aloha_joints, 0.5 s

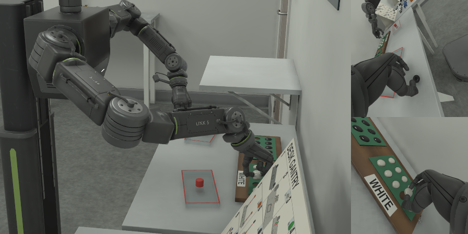R joints 64 39 -79 85 51 -50 33, 613 -151 818, 0 0 -100, 94 35 0, 9, tips 15 24 90, 15 53 92, 5 38 53, -9 35 47, -18 35 43. L joints 66 93 -101 123 106 -34 -59, 323 300 809, 0 0 -100, -35 94 0, 17, tips 14 -19 91, 14 -60 91, 5 -37 62, -8 -34 55, -18 -33 50. Torso joints 689. Base. Camera 588 -1481 1456, -14 93 -33, 99 16 1
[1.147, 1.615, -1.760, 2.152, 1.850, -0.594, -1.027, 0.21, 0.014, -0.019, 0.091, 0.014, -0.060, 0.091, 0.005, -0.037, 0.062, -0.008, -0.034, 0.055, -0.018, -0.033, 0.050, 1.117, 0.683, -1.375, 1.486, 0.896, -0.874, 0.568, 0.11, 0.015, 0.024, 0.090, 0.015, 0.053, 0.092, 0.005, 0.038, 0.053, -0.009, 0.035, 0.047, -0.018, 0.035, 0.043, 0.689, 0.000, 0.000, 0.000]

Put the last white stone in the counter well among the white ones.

[1.101, 1.563, -1.795, 2.090, 1.868, -0.526, -1.087, 0.16, 0.014, -0.023, 0.091, 0.015, -0.056, 0.092, 0.005, -0.037, 0.062, -0.008, -0.034, 0.055, -0.018, -0.033, 0.049, 1.115, 0.681, -1.376, 1.485, 0.888, -0.873, 0.572, 0.00, 0.016, 0.030, 0.088, 0.016, 0.046, 0.088, 0.005, 0.038, 0.053, -0.009, 0.035, 0.047, -0.018, 0.035, 0.044, 0.689, 0.000, 0.000, 0.000]
